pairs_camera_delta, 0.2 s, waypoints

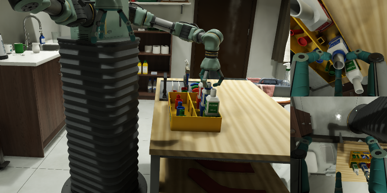R -125 -209 902, -1 95 32, 50 -27 82, 142, tips 0 -82 147, 71 41 147, -71 41 147. L 322 -51 1303, -1 94 33, 100 3 -7, 40, tips 0 29 133, 24 -14 132, -23 -14 132. Base. Camera 525, 1 -95 -31

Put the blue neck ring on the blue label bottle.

R: position x=+0 y=+0 z=+0 rotation rx=-0.1 ry=+0.0 rz=+0.0 | L: position x=-1 y=-57 z=-14 grip=+10 thumb thumb_x=+0 thumb_y=+5 thumb_z=+3 index index_x=+7 index_y=-4 index_z=+5 middle middle_x=-7 middle_y=-4 middle_z=+5 | base forward=+0 left=+0 turn_left=+0.0
